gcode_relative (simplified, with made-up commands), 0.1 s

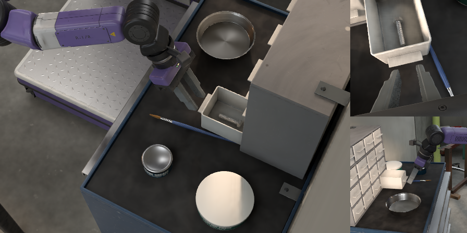R 505 624 45, 0 49 -87, 100 -1 0, 28. Camera 1115 941 1266, -40 -24 -89, -47 88 -3

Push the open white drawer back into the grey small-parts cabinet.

G91 G1 X0.2 Y12.3 Z-0.6
